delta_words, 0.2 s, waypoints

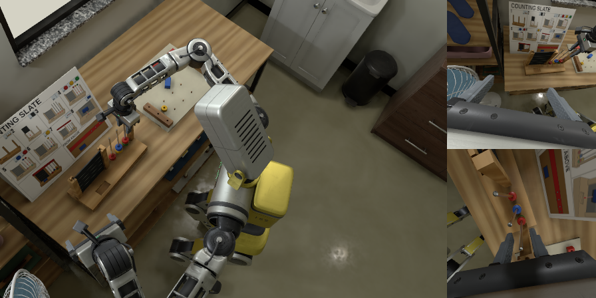R -133 1262 695, -2 100 -2, -77 0 64, 33. L -160 1046 253, -41 77 49, 77 0 64, 110. Base. Camera 2232, 17 88 44, 98 -18 0

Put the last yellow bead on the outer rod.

R right 4 up 46 away 5 tipnear 1 open 7 B500500500
